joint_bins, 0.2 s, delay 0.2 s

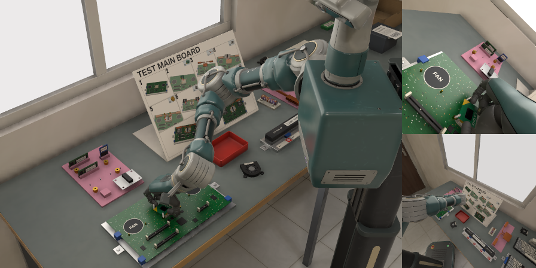R joints 51 36 -88 117 18 -102 114, 440 -84 821, 1 0 -100, 83 -56 0, 20, tips 16 22 106, 17 71 108, 6 44 67, -10 41 59, -21 41 54. Torso joints 732. Base. Camera 320 800 1802, 1 -78 -63, -100 -2 0

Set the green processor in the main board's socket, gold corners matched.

129 129 129 131 129 126 127 13 128 128 128 128 128 128 128 128 127 128 129 127 128 129 128 128 128 128 128
